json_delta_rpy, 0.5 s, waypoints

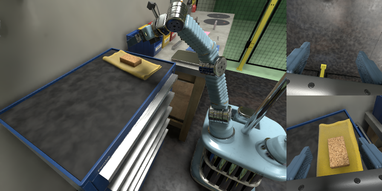R 216 -686 1108, -16 -83 -53, -98 19 0, 94. L 424 202 948, 0 0 -100, 0 100 0, 94. Camera 781 -333 1346, -65 -38 -66, -49 87 -2

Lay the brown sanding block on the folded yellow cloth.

{"done": true}
